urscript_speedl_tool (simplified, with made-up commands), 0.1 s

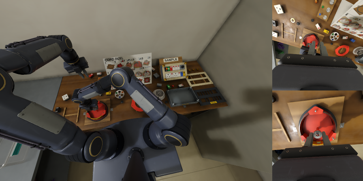R -332 701 237, 0 100 0, 99 0 16, 31. L -337 471 383, 0 100 0, 91 0 42, 16. Base. Camera 1588, 0 87 50, 100 0 0

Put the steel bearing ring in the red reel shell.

right: speedl(in_tool([0.002, 0.000, 0.014, 0.00, 0.00, 0.00]), a=5)
right: rq_move(197)
left: speedl(in_tool([0.000, 0.000, 0.000, 0.00, 0.00, 0.00]), a=5)
left: rq_move(218)
set_base([0.000, 0.000, 0.00])
